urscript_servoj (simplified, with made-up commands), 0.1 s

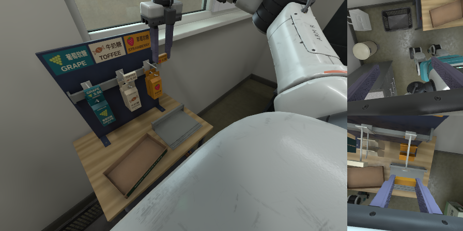R joints 120 52 -102 75 -79 99 23, 538 -380 405, 13 0 -99, -2 -100 0, 48. L joints 8 147 35 90 -24 115 -148, 257 270 626, 0 0 -100, 0 -100 0, 128. Torso joints 390. Base. Head -44 47. Camera 128 -55 619, 50 -47 -73, -69 -72 0
right: servoj([2.0927, 0.9063, -1.7834, 1.3068, -1.3707, 1.7255, 0.4094])
right: rq_move(159)
left: servoj([0.1438, 2.5600, 0.6058, 1.5711, -0.4158, 2.0107, -2.5860])
left: rq_move(0)
set_torso([0.390])
set_base([0.000, 0.000, 0.0000])
set_head([-0.7599, 0.8157])

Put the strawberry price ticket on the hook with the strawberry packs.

right: servoj([2.0696, 0.8679, -1.7824, 1.2380, -1.3752, 1.7134, 0.3694])
right: rq_move(163)
left: servoj([0.1426, 2.5600, 0.6057, 1.5707, -0.4161, 2.0106, -2.5864])
set_base([0.000, 0.000, -0.0004])
